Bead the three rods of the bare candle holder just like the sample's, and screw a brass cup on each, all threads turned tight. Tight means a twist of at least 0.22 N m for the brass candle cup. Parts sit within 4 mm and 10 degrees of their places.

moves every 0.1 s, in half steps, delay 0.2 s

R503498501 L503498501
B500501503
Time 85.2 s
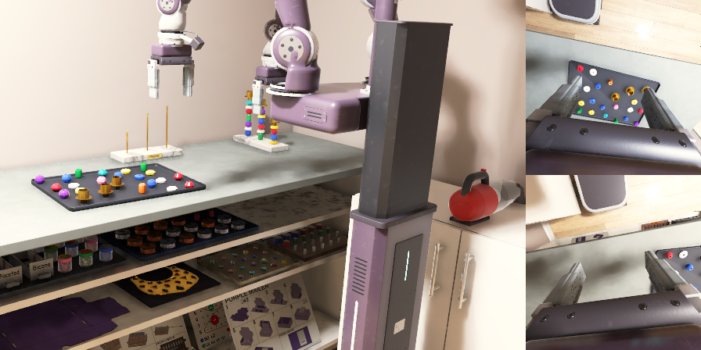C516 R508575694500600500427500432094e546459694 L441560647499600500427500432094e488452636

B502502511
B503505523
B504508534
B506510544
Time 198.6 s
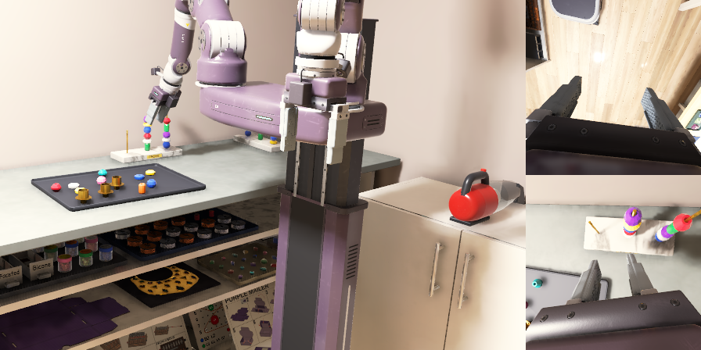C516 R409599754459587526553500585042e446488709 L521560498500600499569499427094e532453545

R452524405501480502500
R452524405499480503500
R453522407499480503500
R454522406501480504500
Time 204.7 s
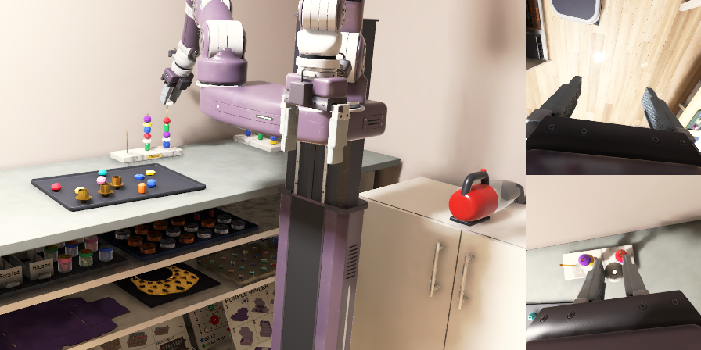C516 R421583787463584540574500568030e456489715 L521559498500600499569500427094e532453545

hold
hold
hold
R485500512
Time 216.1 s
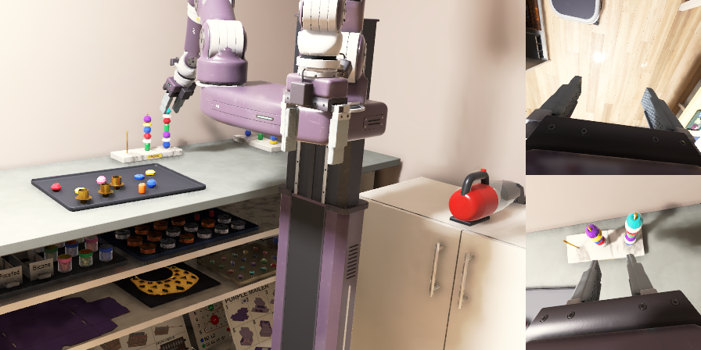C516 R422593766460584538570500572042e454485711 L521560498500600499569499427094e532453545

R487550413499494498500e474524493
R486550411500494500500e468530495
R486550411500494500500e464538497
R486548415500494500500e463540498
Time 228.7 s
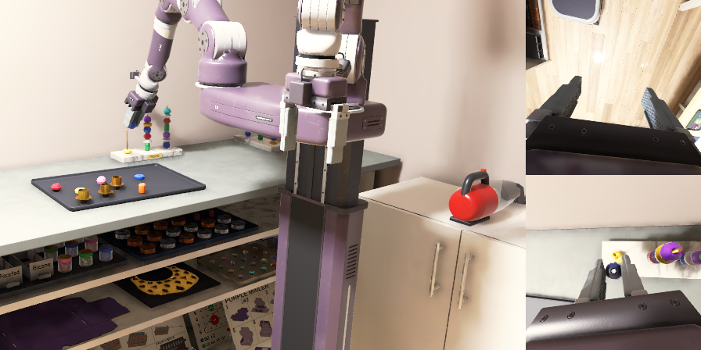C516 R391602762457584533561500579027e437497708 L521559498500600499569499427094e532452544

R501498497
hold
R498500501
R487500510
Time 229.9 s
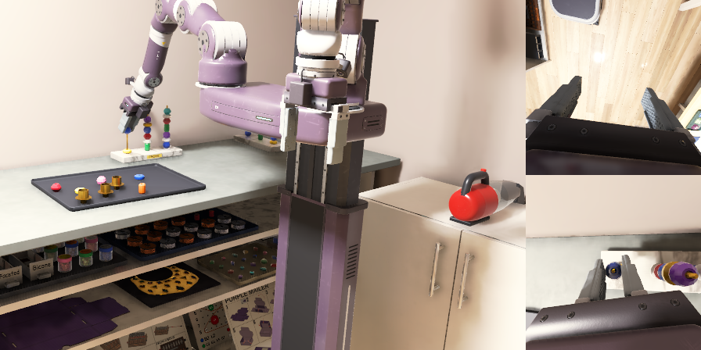C516 R387611766457584533561501579027e434508711 L521560498500600499569500427094e532452544

R500548500
R502524499
hold
hold
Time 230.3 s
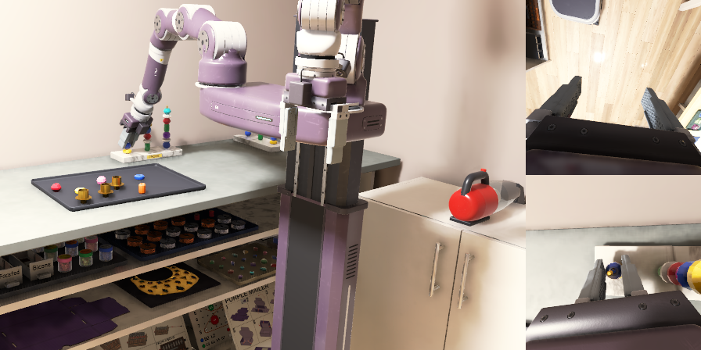C516 R386621766457584533561500579027e433517712 L521559498500600499569499427094e532452544

hold
R502502499500500500512
hold
hold
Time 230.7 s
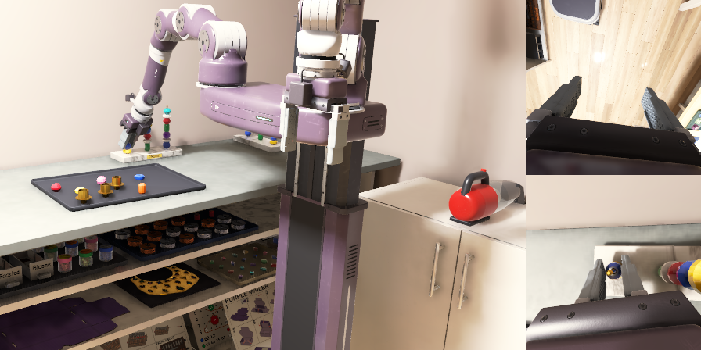C516 R387622766457584533561500579038e433518712 L521560498500600499569500427094e532452544

R501496497
R504494494
R514480486
R526464475500498500500
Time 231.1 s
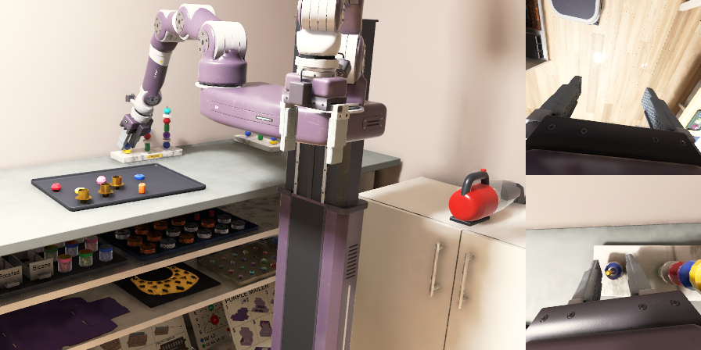C516 R387622765457584533561500579039e434518711 L521559498500600499569499427094e532452544

R536452454500488500500
R533450431500480500500
R507470413500478500500
R478494401497476499500e485476467
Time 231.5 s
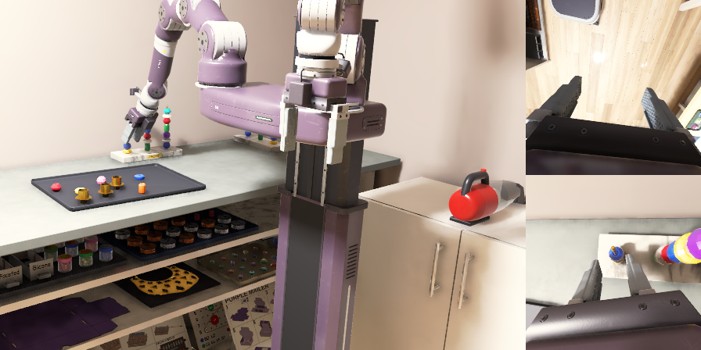C516 R393613756454583531555500583039e438506707 L521560498500600499569499427094e532452544

R464508398497476499500e470486467
R458510398500478500500
R458512398498478501500
R462510399498478501500
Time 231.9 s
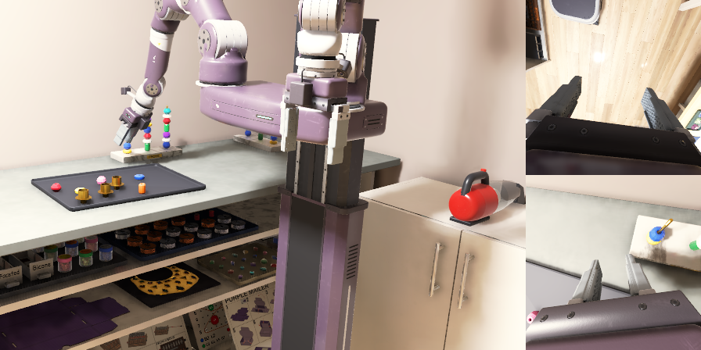C516 R386613735450584523541499591039e433502699 L521560498500600499569499427094e532452544

R462508397498478501500
R460508400498478501500
R461510401500478500500
R461510401500478500500
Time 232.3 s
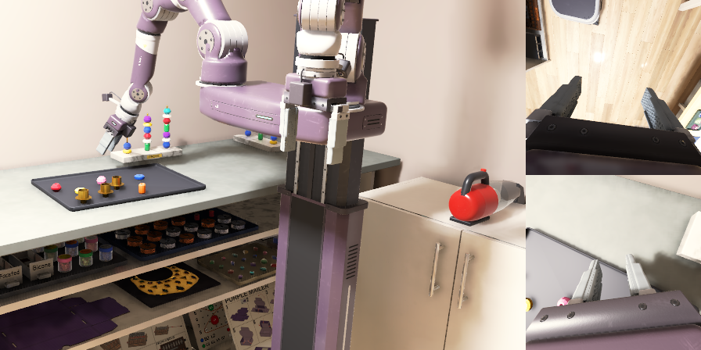C516 R378616713447584514525500597039e427503688 L521560498500600499569499427094e532452544

R461508401498478501500
R463510401498478501500
R460510400498476501500
R461510401498478501500
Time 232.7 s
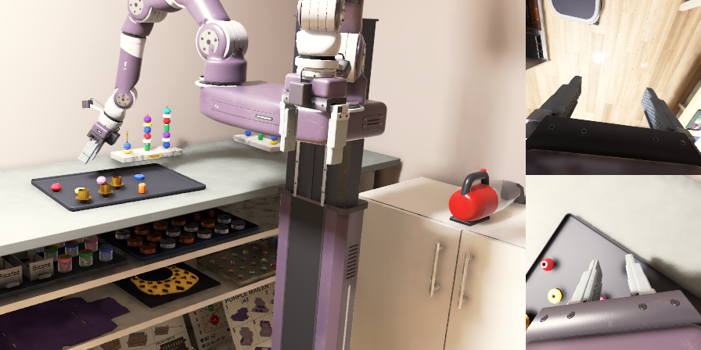C516 R369618691446584506509499600039e420504677 L521560498500600499569499427094e532452544

R462508403498478501500
R465508406498478501500
R472506423499482503500
R480504443498488501500
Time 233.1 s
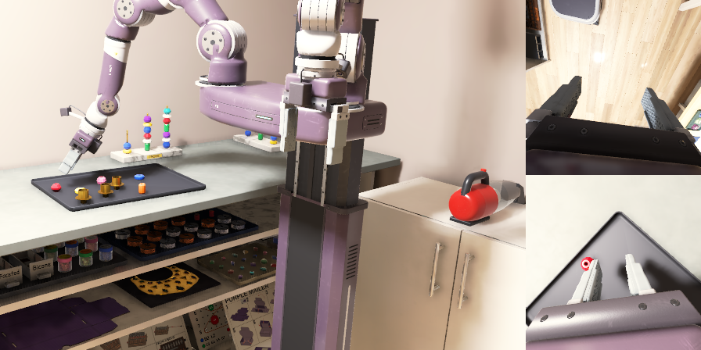C516 R360621670446584497493500600039e414507665 L521560498500600499569499427094e532452544

R488500470498494501500
hold
hold
hold
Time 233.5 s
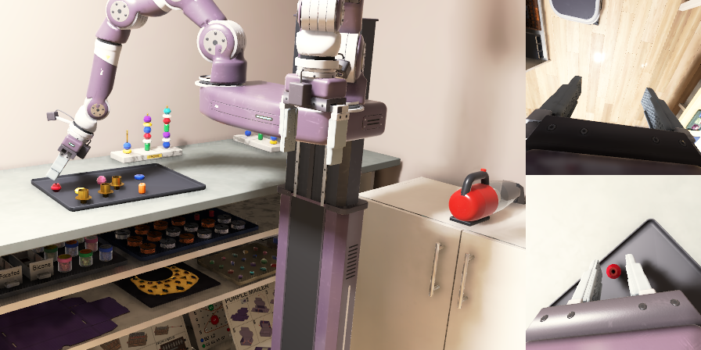C516 R357621662446584493488500599039e412508661 L521560497500600499569500427094e532452544

R502498499
R501502497
R502516495
R504530494
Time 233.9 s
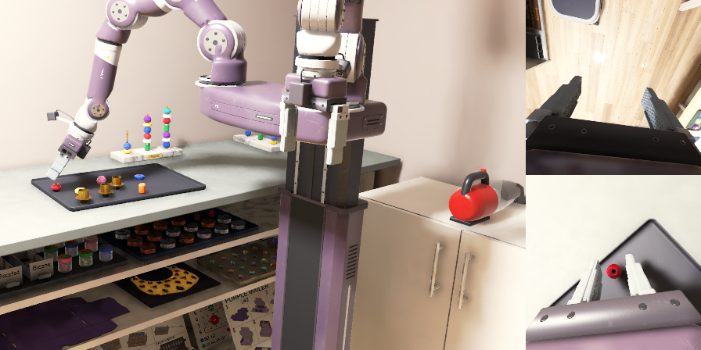C516 R357622662446584493488500599039e412509661 L521560498500600499569500427094e532452544

R503536497
R504534499
R504518500
R503504501
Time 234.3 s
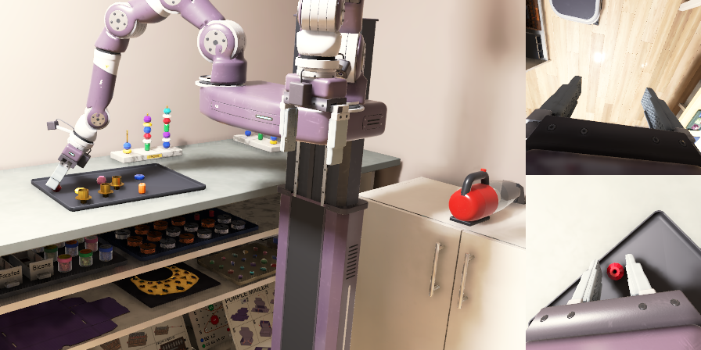C516 R357630661446584493488500599039e411516660 L521560498500600499569500427094e532452544

hold
R502496499502500499480
hold
hold
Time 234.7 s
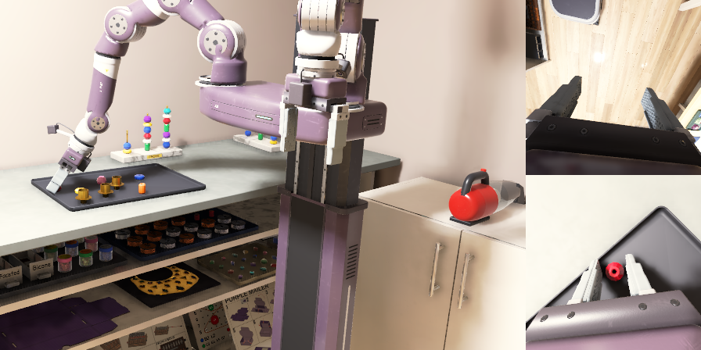C516 R357630661446584493488500599037e411516660 L521560498500600499569500427094e532452544

hold
R503494501
R503474501
R502452506498502501490
R512444530498510501500
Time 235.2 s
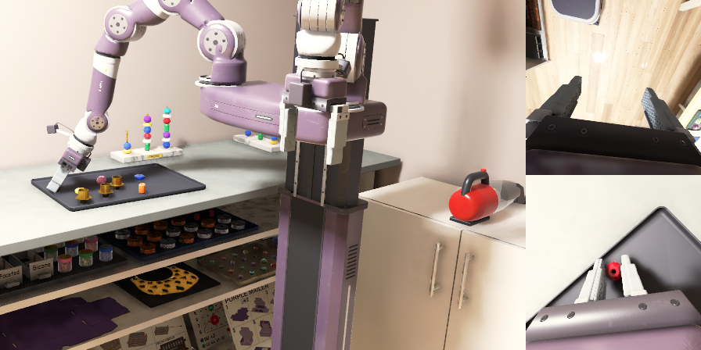C516 R357629661446584494488500599027e411514660 L521560498500600499569499427094e532452544

R521444558500520500500
R529460579500522500500
R532476593500522500500
R533482601502522499500
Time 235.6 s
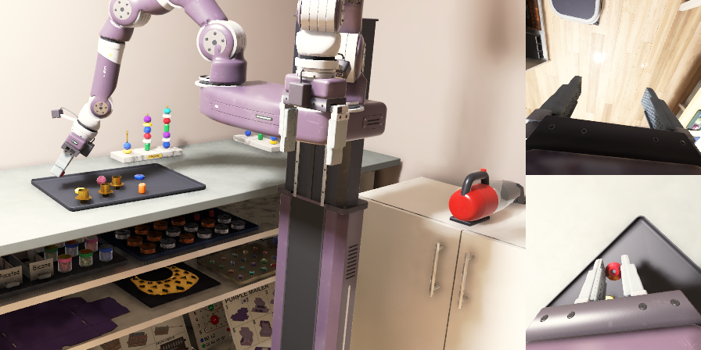C516 R360618670445584498497500600027e416504665 L521560497500600499569500427094e532452544

R533482601502522499500
R533480601500522500500
R534482598500522500500
R534482598502522499500
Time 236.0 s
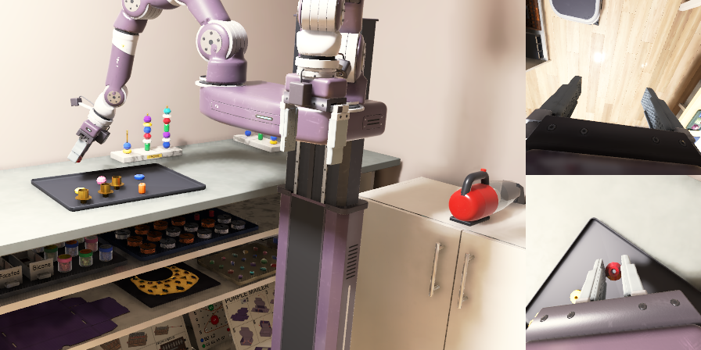C516 R367614692446584507514501599027e422500677 L521560498500600499569500427094e532452544

R534482598502522499500
R535482600502522499500
R535482600502522499500
R535482600502522499500
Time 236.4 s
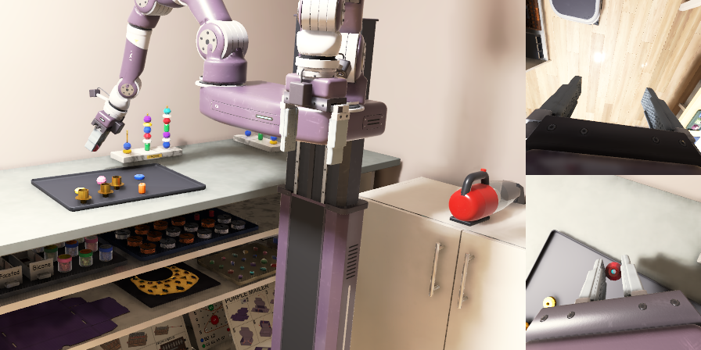C516 R375610714448584516529501596027e427498688 L521560498500600499569500427094e532452544

R535480600502522499500
R534480598500522500500
R534482598500522500500
R537482599502522499500
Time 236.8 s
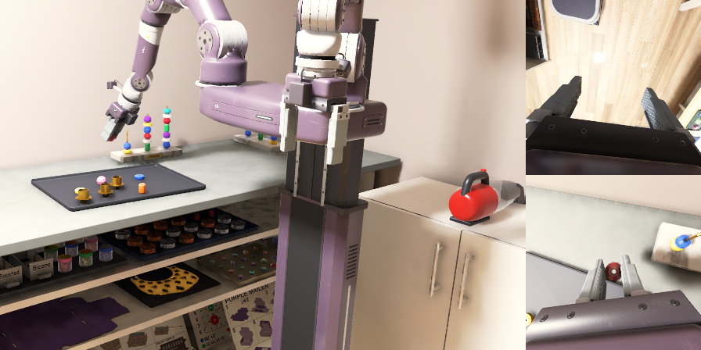C516 R382606736451584524544500590027e432497698 L521560498500600499569500427094e532452544

R535482594502522499500
R526484578502518499500
R520488557502512499500
R510490531
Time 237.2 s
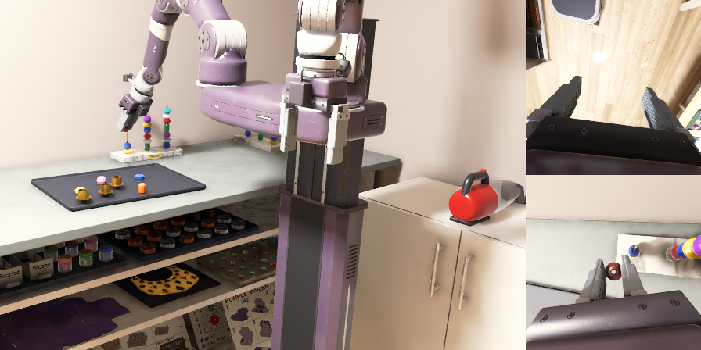C516 R389603756456584531558501581027e436497707 L521559498500600499569500427094e532452544

R504494509
hold
R501498497
R500498500500502500500
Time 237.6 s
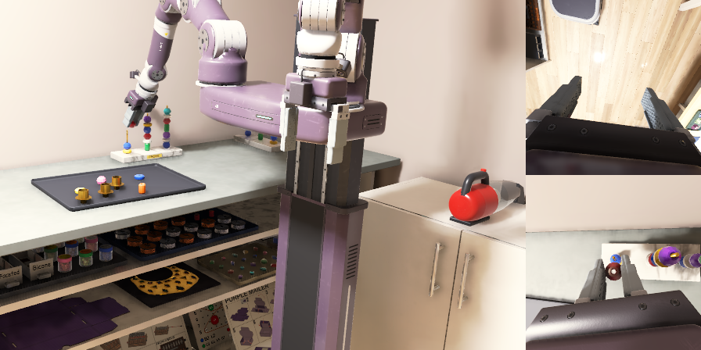C516 R391601762457584533561500579027e437497708 L521559498500600499569500427094e532452544

R488500509
R477504518
R479508517
R485510512
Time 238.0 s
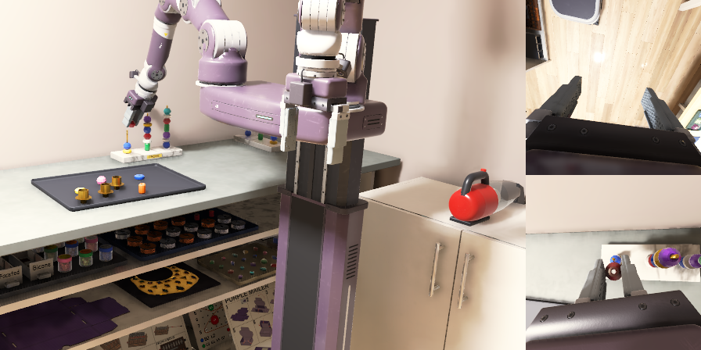C516 R389602764457584533562500579027e435499709 L521560498500600499569500427094e532452544

R492512507
R498518501
R502530499
R503546497
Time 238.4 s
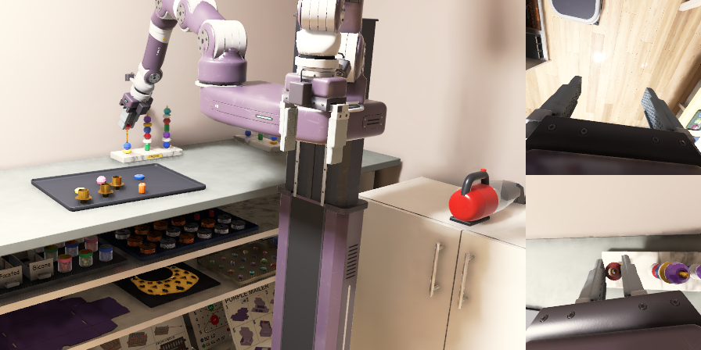C516 R386605766457584533562500579027e434503710 L521559498500600499569499427094e532452544

R498546501
R500536500
R502518499
hold
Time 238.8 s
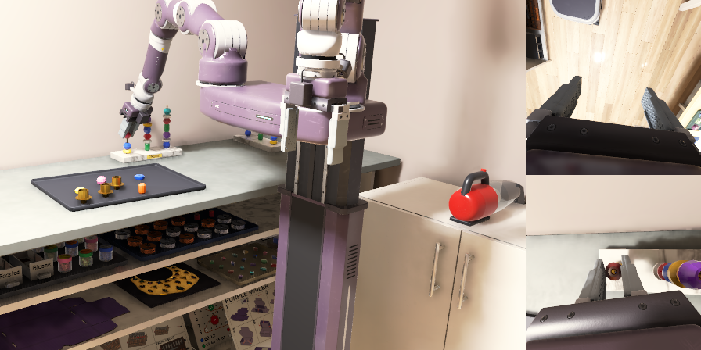C516 R386614766457584533562500579027e433511711 L521559498500600499569499427094e532452544

hold
hold
R499498498500500500516
hold
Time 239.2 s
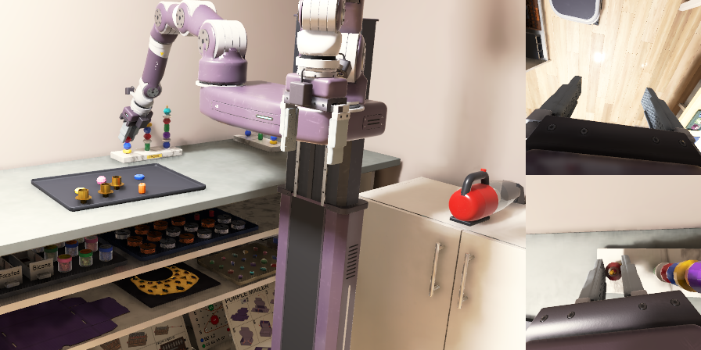C516 R387616766457584533562500579027e433512711 L521560498500600499569500427094e532452544

hold
hold
R505494496
R516482487500498500500
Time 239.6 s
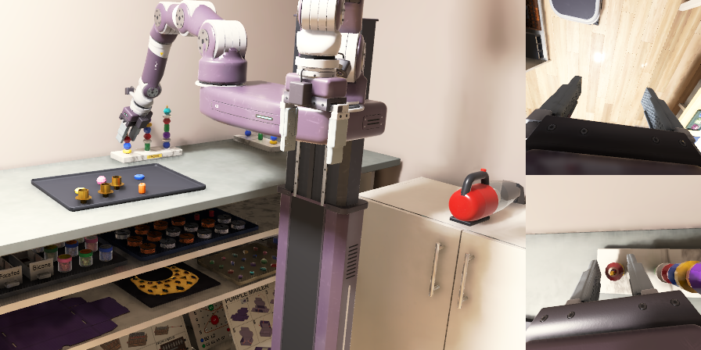C516 R386616766457584533562500579043e433512711 L521559498500600499569499427094e532452544

R529466476500496500500
R538454455500490500500
R538452433500482500500
R518474414500478500500e511454474
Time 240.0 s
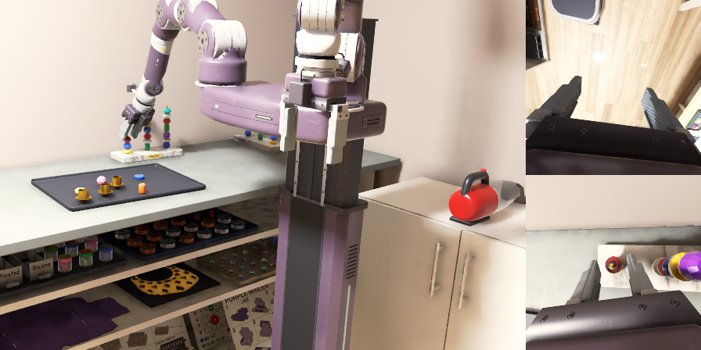C516 R390611762456584533560500580043e437504709 L521559498500600499569499427094e532452544

R496500398498476501500e493474472 Le500504504
R482514395497476499500
R478518395497476499500
R477516397498478501500
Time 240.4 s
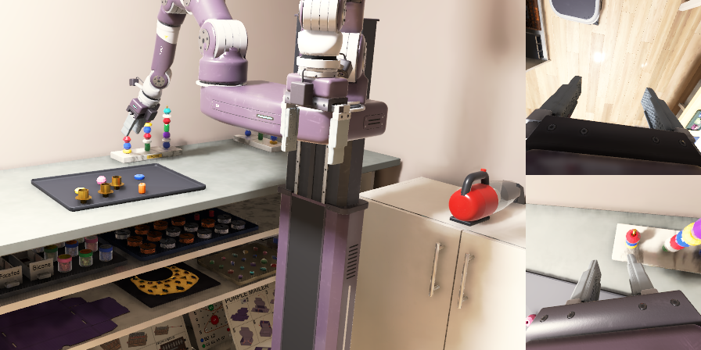C516 R393607743451584526546499589043e437497702 L521560498500600499569500427094e532452545

R478516395498478501500
R480516396498478501500
R480516396500478500500
R478516395500478500500
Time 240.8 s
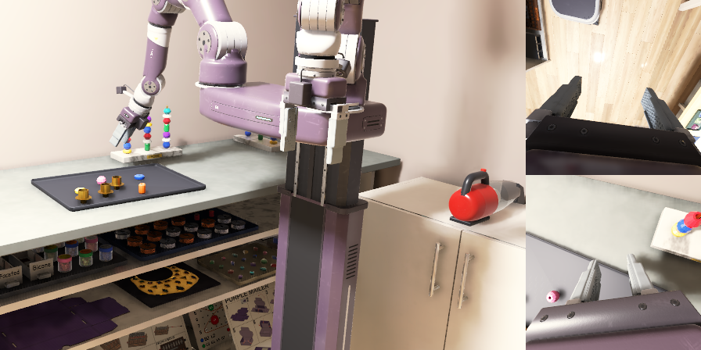C516 R387611721448584517531499595043e432498693 L521560498500600499569499427094e532452545

R479516397498478501500
R480518396498478501500
R479516399498478501500
R479516399498478501500
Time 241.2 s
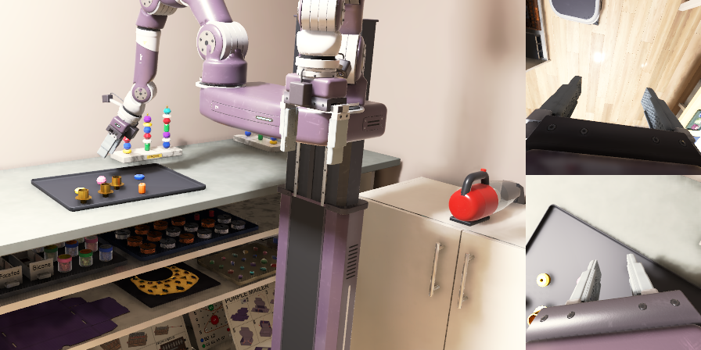C516 R383615699446584509515499599043e426500682 L521560498500600499569499427094e532452545

R481516398498478501500
R481516398498478501500
R481516402498480501500
R486512420498482501500
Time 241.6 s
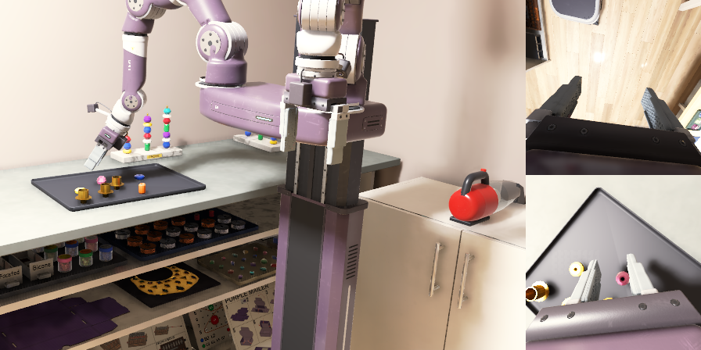C516 R378619676446584500499499600043e419503670 L521560498500600499569499427094e532452545

R491508444498486501500
R496504469
hold
hold
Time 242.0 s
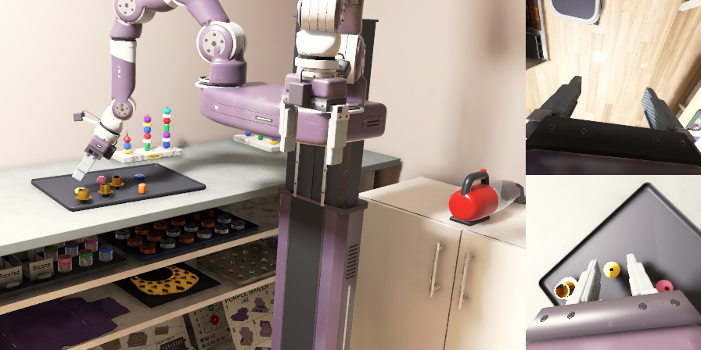C516 R374621661446584494488500599043e416505662 L521560497500600499569499427094e532452545

hold
hold
R500516500
R501534502
